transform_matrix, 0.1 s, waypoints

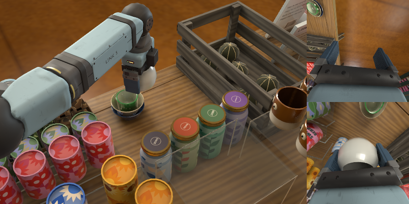R 509 -520 252, 0 0 -100, 79 61 0, 87. L 509 -46 498, 0 0 -100, 0 100 0, 94. Camera 201 -1112 842, 35 60 -72, 85 -52 -2
right matrix: -0.615 0.789 0.000 0.509 0.789 0.615 -0.002 -0.520 -0.002 -0.001 -1.000 0.252; gripper: 0.087
left matrix: -1.000 0.000 0.000 0.509 0.000 1.000 0.000 -0.046 0.000 0.000 -1.000 0.498; gripper: 0.094

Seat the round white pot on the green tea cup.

right matrix: -0.621 0.784 -0.001 0.513 0.784 0.621 -0.007 -0.475 -0.005 -0.005 -1.000 0.232; gripper: 0.077
left matrix: -1.000 0.000 0.001 0.509 0.000 1.000 0.000 -0.045 -0.001 0.000 -1.000 0.498
